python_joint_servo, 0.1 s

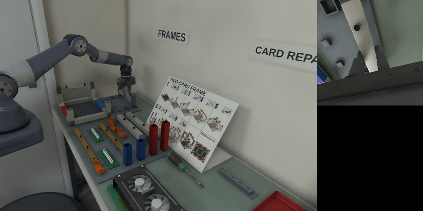R joints -3 74 32 0 74 -74, 719 34 53, 1 0 -100, 98 -22 1, 25. Torso joints 516. Base. Camera -63 -953 547, 68 61 -41, 68 -73 5
arm.servo_j([-0.053, 1.286, 0.555, -0.004, 1.294, -1.295])
arm.gripper.move(0.025)
torso.move(0.516)
base.move(0.000, 0.000, 0.000)

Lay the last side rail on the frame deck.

arm.servo_j([-0.049, 1.181, 0.672, -0.005, 1.282, -1.213])
arm.gripper.move(0.000)
